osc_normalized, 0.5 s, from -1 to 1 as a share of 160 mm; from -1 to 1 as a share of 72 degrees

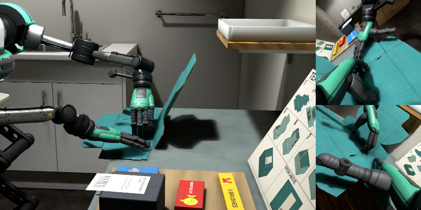R 529 -191 771, 21 11 -97, 86 45 24, 96, tips 122 1 32, 26 143 97, 5 154 102, -17 144 98, -40 123 85. L 576 -36 819, 0 5 -100, -6 100 5, 69, tips 15 -5 125, 21 -89 125, 4 -88 125, -13 -90 121, -28 -92 108. Base. Camera 731 -1291 1245, -7 96 -26, 100 7 1

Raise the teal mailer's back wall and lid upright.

[0.091, 0.011, -0.035, -0.002, 0.009, -0.014, -1.00, 0.000, 0.000, 0.000, 0.000, 0.000, 0.000, 0.000, 0.000, 0.000, 0.000, 0.000, 0.000, 0.000, 0.000, 0.000, 0.002, -0.013, -0.076, 0.000, 0.000, 0.000, -0.48, 0.000, 0.000, 0.000, 0.001, -0.008, 0.004, 0.001, -0.006, 0.002, 0.000, 0.000, 0.000, 0.000, 0.000, 0.000, 0.000, 0.000, 0.000]
